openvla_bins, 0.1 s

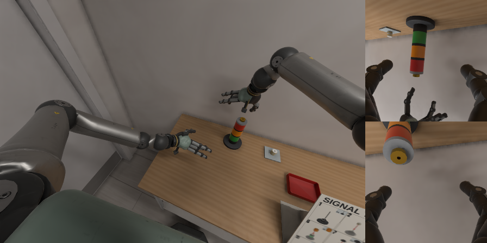R 301 -82 713, 3 32 95, -92 -35 15, 99, tips 0 -60 146, 23 102 129, 0 56 147, -23 102 129. L 87 96 747, 80 2 59, -44 -65 62, 98, tips 0 60 146, 23 -102 130, 0 -56 147, -23 -100 131. Base. Camera 778, 0 -68 -74

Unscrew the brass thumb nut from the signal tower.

130 133 127 119 127 139 168 128 130 128 128 128 128 128 125 128 128 128 128 147 129 135 127 124 129 172 128 126 128 128 128 128 128 128 128 128 128 128 128 128 128
